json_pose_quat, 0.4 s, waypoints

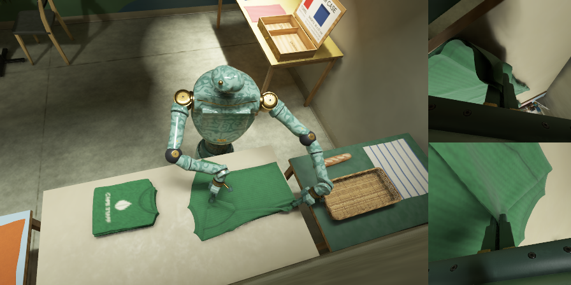R 521 -69 854, 53 -23 -81, 73 -36 58, 3. L 558 429 875, 23 -61 -76, 81 -31 50, 3. Base. Camera 972 -185 2293, -51 9 -86, 4 100 8
{"right": {"position": [0.521, -0.069, 0.854], "rotation": [0.251, 0.808, 0.504, 0.172], "gripper": 0.003}, "left": {"position": [0.558, 0.429, 0.875], "rotation": [0.344, 0.808, 0.475, -0.060], "gripper": 0.003}, "base": [0.000, 0.000, 0.000]}

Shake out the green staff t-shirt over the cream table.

{"left": {"position": [0.547, 0.427, 0.867], "rotation": [0.337, 0.864, 0.371, -0.038]}}
